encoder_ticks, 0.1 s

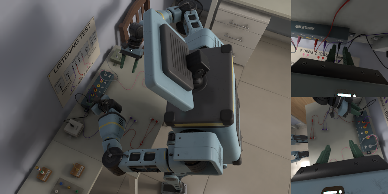R joints 65 78 -47 125 103 -61 -37, 400 -260 200, 15 60 -79, 97 -26 -1, 60. L joints 86 8 -96 84 12 -53 76, 581 -93 65, 72 -37 -59, 46 89 0, 22. Torso joints 451. Base. Camera 204 611 1400, 5 -51 -86, -99 -15 2
2785,2938,1509,3474,3222,1357,1631,60,3026,2145,954,3002,2190,1449,2911,22,451,0,0,2048

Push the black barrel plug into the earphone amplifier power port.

2785,2937,1509,3474,3221,1357,1632,60,3051,2211,945,3148,2193,1374,2936,22,451,0,0,2048
